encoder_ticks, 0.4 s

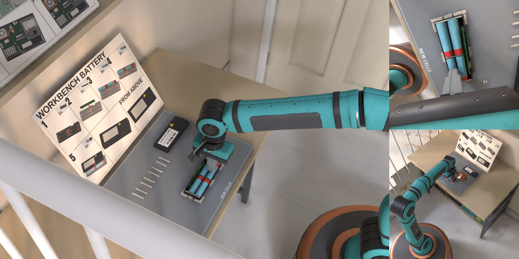R joints -11 0 110 0 70 104, 629 109 864, -1 0 -100, 100 -5 -1, 0. Camera 351 826 1940, 28 -59 -76, -91 -42 0
1924,2050,3297,2047,2849,3232,0

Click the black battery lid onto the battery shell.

1963,2100,3216,2048,2877,3192,46
